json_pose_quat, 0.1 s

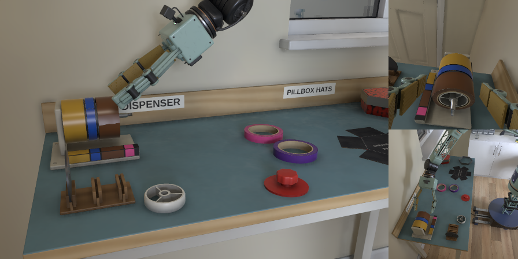R 908 575 143, 2 80 -60, 100 -2 1, 116. Camera 52 663 350, 90 -28 -34, -30 -95 0
{"arm": {"position": [0.908, 0.575, 0.143], "rotation": [0.311, -0.638, -0.627, -0.321], "gripper": 0.116}}

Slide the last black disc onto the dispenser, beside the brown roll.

{"arm": {"position": [0.878, 0.569, 0.180], "rotation": [0.301, -0.648, -0.625, -0.314], "gripper": 0.112}}
